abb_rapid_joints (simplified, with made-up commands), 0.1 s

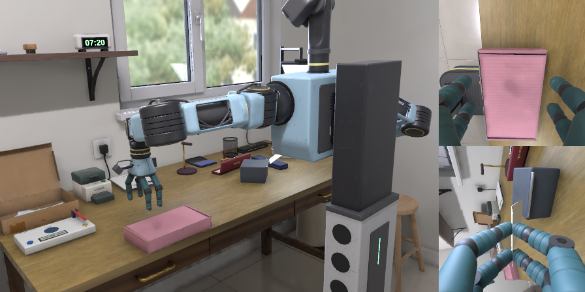R joints -54 46 33 117 -51 40 -87, 391 -329 153, 71 63 -33, -24 -23 -94, 0, tips 19 -5 131, 19 7 130, -19 6 130, -19 -5 130. L joints 94 91 -106 115 -95 79 25, 377 410 143, 0 0 -100, 100 1 0, 90, tips 19 52 131, 19 -54 132, -19 -54 131, -19 53 131. Torso joints 692. Base. Camera -616 979 584, 73 -64 -25, -67 -74 -3
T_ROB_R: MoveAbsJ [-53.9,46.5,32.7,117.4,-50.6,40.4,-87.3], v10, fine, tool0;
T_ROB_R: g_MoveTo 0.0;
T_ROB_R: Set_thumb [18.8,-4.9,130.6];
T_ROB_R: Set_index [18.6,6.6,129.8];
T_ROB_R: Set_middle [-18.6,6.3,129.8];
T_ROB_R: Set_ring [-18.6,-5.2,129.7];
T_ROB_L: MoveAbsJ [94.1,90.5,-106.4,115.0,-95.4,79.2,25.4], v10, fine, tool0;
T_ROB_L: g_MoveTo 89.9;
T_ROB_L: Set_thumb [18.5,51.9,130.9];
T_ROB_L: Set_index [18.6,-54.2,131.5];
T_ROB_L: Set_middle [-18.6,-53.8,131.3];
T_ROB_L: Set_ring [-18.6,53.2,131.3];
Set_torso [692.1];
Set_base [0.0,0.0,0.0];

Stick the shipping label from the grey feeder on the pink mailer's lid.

T_ROB_R: MoveAbsJ [-54.6,47.2,34.2,126.5,-59.4,44.9,-78.7], v400, fine, tool0;
T_ROB_R: g_MoveTo 0.3;
T_ROB_R: Set_thumb [18.8,4.1,126.8];
T_ROB_R: Set_index [18.6,-6.5,123.2];
T_ROB_R: Set_middle [-18.6,-6.6,123.3];
T_ROB_R: Set_ring [-18.6,7.9,122.4];
T_ROB_L: MoveAbsJ [93.4,90.5,-106.8,114.8,-95.9,78.0,25.2], v50, fine, tool0;
T_ROB_L: g_MoveTo 69.6;
T_ROB_L: Set_thumb [18.5,39.9,130.9];
T_ROB_L: Set_index [18.6,-43.2,131.5];
T_ROB_L: Set_middle [-18.6,-42.8,131.3];
T_ROB_L: Set_ring [-18.6,42.2,131.3];
